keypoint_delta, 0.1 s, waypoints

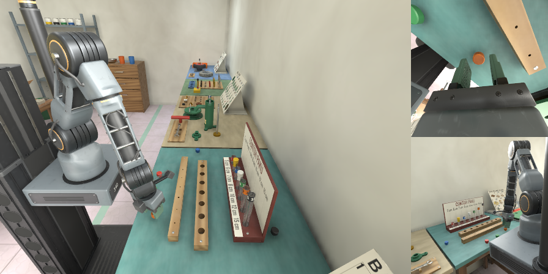R -170 563 463, 9 98 15, 87 0 -50, 39. Base. Camera 1388, 1 50 87, 100 -2 0

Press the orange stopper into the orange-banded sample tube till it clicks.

R500500500500499500500500500
